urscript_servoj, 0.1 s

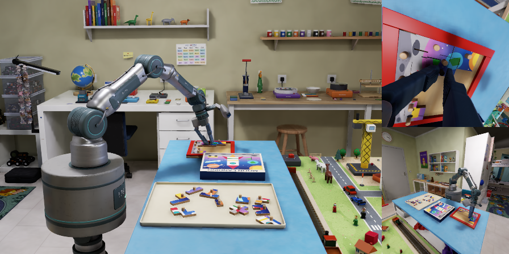R joints -57 54 72 -20 45 157, 472 579 839, 30 2 -95, 95 7 30, 15. Torso joints 137. Base. Camera 754 -1665 1475, -16 96 -24, 99 17 -1
servoj([-1.0028, 0.9460, 1.2566, -0.3539, 0.7826, 2.7327])
rq_move(214)
set_torso([0.137])
set_base([0.000, 0.000, 0.0000])

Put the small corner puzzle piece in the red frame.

servoj([-0.9877, 0.8983, 1.2876, -0.3392, 0.7871, 2.6745])
